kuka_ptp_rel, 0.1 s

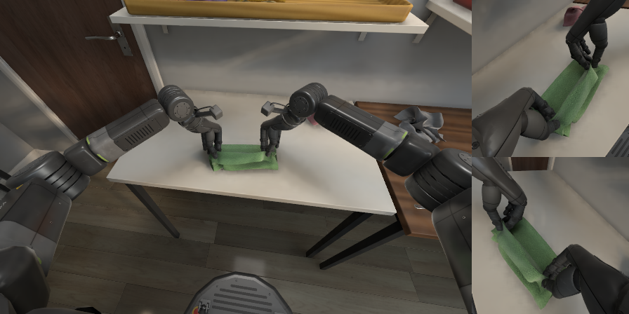R joints 79 23 -77 77 78 -69 26, 544 -24 48, -38 7 -92, 81 51 -29, 2, tips 16 33 125, 22 50 126, 4 51 126, -12 47 122, -28 49 109. L joints 65 40 -59 95 68 -77 35, 513 141 46, -35 -15 -92, -91 30 29, 0, tips 20 -36 125, 20 -52 126, 6 -49 126, -13 -47 122, -28 -49 109. Torso joints 234. Base. Head 8 46. Camera 120 12 535, 61 10 -78, 14 -99 -1

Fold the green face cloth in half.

R: PTP_REL {A1 0.09, A2 -0.90, A3 0.00, A4 -1.93, A5 0.48, A6 -0.40, A7 -1.03}
R: GRIP(0.0)
L: PTP_REL {A1 0.25, A2 -0.54, A3 -0.05, A4 -1.42, A5 0.70, A6 -0.51, A7 -0.65}
